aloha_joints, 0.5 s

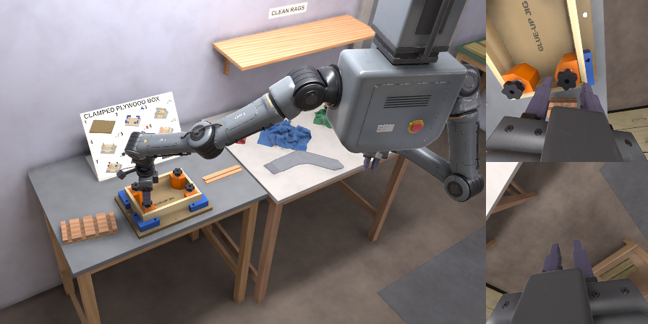R joints -32 12 -18 128 5 -94 30, 231 -180 228, 0 0 -100, -23 -97 0, 22. L joints 4 53 7 37 -64 -30 -64, 272 705 139, 0 0 -100, -100 4 0, 48. Torso joints 747. Base. Camera -1039 721 1420, 74 -21 -64, -21 -97 8
[0.066, 0.918, 0.130, 0.646, -1.109, -0.522, -1.112, 0.51, -0.551, 0.212, -0.317, 2.233, 0.089, -1.643, 0.519, 0.24, 0.747, 0.000, 0.000, 0.000]

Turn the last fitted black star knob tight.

[-0.052, 0.917, 0.355, 0.835, -1.261, -0.646, -0.500, 1.00, -0.551, 0.213, -0.317, 2.233, 0.089, -1.642, 0.520, 0.24, 0.747, 0.000, 0.000, 0.000]
